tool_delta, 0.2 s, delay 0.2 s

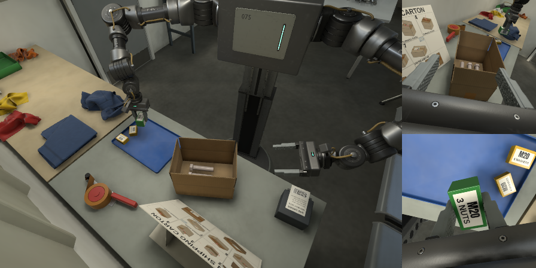R -339 768 734, -4 100 -4, -100 -3 9, 39. L 235 619 381, -95 26 15, 16 0 99, 90. Base. Camera 941, -3 78 63, 100 4 0

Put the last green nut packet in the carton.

R554457398494510529490 L499499500 B500500500
